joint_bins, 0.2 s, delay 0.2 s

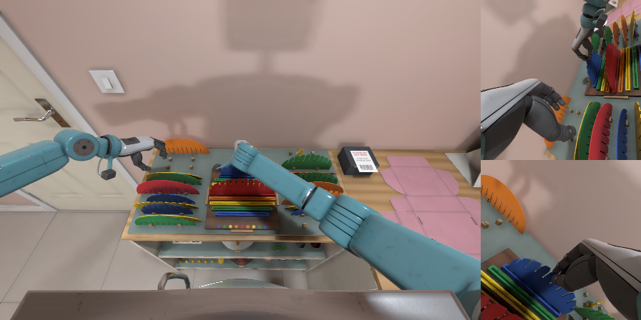R joints 40 0 -57 65 -6 -63 57, 552 -3 140, 12 -3 -99, 99 2 12, 0, tips 15 39 124, 21 52 125, 4 51 125. L joints 49 62 -67 94 83 -32 -18, 492 283 215, 10 -9 -99, -75 65 -13, 47, tips 15 -16 124, 21 -78 125, 4 -78 125. Torso joints 476. Base. Head 0 52. Camera 100 0 726, 61 0 -79, 0 -100 0

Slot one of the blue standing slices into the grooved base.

128 125 128 123 126 130 129 0 128 128 128 128 128 128 128 128 128 128 128 128 128 128 128 128 125 128 128 128 128 128 128 128 128 128 128 128 128 128 128 128
